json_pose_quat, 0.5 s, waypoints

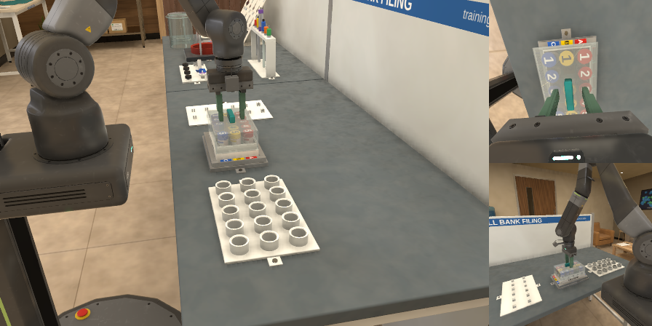R 427 153 107, 0 0 -100, 100 1 0, 45. Base. Camera 289 -889 502, 14 88 -46, 98 -18 -3
{"arm": {"position": [0.427, 0.153, 0.107], "rotation": [0.000, 0.703, 0.711, 0.002], "gripper": 0.045}, "base": [0.000, 0.000, 0.000]}

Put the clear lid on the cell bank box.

{"arm": {"position": [0.426, 0.153, 0.162]}}
